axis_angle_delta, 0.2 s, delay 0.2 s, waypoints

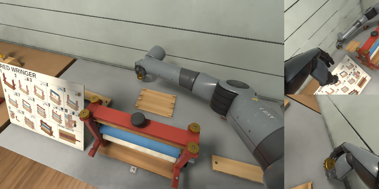R 733 5 55, 0 0 -100, 86 51 0, 34, tips 16 21 123, 26 71 125, 6 72 125, -13 42 57. L 376 350 448, 1 -1 -100, -82 57 -1, 37, tips 17 -20 124, 26 -74 125, 6 -74 125, -13 -40 67. Base. Head 0 50. Camera 127 0 611, 64 0 -77, 0 -100 0

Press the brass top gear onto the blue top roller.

right position: 0.0 0.1 1.1; rotation: 0.30 -0.09 0.95 0.6; gripper: 1.9; thumb: 0.5 3.9 -1.6; index: -0.2 -2.1 -0.6; middle: 0.0 -2.1 -0.7; ring: 0.0 0.0 0.0
left position: 0.0 0.0 0.0; gripper: 3.7; thumb: 0.1 0.0 0.0; index: 0.0 0.0 0.0; middle: 0.0 0.0 0.0; ring: 0.0 -0.1 -0.1
base: 0.0 0.0 0.0
head: 0.2 -0.2
